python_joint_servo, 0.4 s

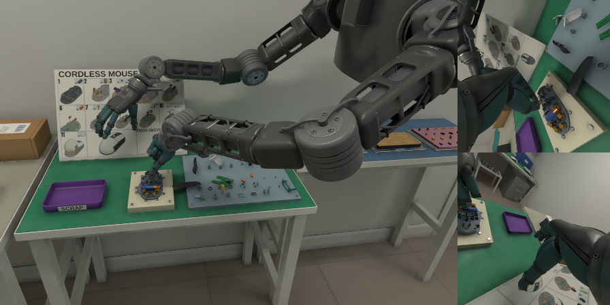R joints 40 18 -25 65 47 -54 -37, 718 -188 113, 23 -2 -97, 71 68 16, 96, tips 15 -12 123, 21 106 124, 4 106 125, -13 107 122. L joints 59 22 -82 74 74 -33 -58, 615 -22 71, 50 -3 -87, 7 100 0, 0, tips 14 -38 125, 16 -55 126, 6 -44 68, -10 -41 61. Torso joints 424. Base. Camera 581 784 587, -19 -84 -50, -98 19 5
right.servo_j([0.703, 0.318, -0.442, 1.141, 0.821, -0.940, -0.645])
right.gripper.move(0.096)
right.move_thumb(0.015, -0.012, 0.123)
right.move_index(0.021, 0.106, 0.124)
right.move_middle(0.004, 0.106, 0.125)
right.move_ring(-0.013, 0.107, 0.122)
left.servo_j([1.035, 0.389, -1.436, 1.298, 1.290, -0.576, -1.009])
left.gripper.move(0.000)
left.move_thumb(0.014, -0.038, 0.125)
left.move_index(0.016, -0.055, 0.126)
left.move_middle(0.006, -0.044, 0.068)
left.move_ring(-0.010, -0.041, 0.061)
torso.move(0.424)
base.move(0.000, 0.000, 0.000)

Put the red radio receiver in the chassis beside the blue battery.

right.servo_j([0.704, 0.317, -0.442, 1.141, 0.820, -0.940, -0.644])
left.servo_j([0.992, 0.444, -1.418, 1.273, 1.319, -0.535, -1.067])
left.move_thumb(0.016, -0.043, 0.123)
left.move_index(0.017, -0.050, 0.124)
left.move_middle(0.006, -0.044, 0.069)
